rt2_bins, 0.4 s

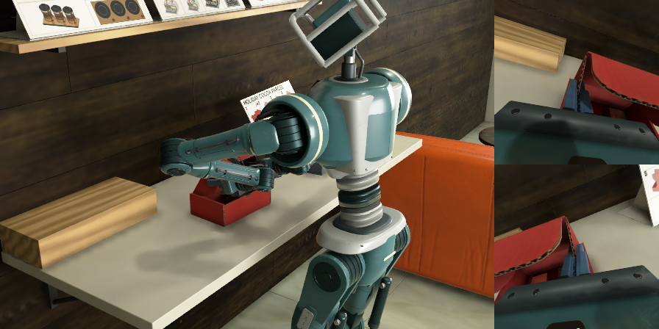R 446 -88 132, 96 -5 -27, -7 -99 -7, 2. L 441 112 133, 96 8 -27, 9 -99 6, 2. Base. Camera -819 1331 830, 63 -69 -34, -74 -67 -1

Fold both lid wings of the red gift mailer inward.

0 121 128 114 127 88 129 255 121 128 113 129 90 127 255 128 128 128
